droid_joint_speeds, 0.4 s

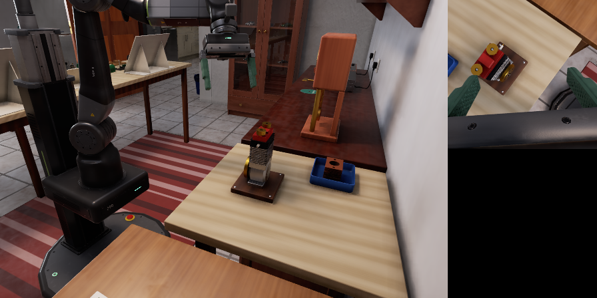R joints -28 16 73 -28 82 73, 548 74 287, 36 -34 -87, -68 -73 0, 110. Torso joints 258. Base. Camera 871 -540 448, -43 78 -45, 87 49 2

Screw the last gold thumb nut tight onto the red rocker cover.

[0.00, -0.02, 0.02, 0.00, -0.02, 0.00, 0.00, 0.000, 0.000, 0.000, 0.000]
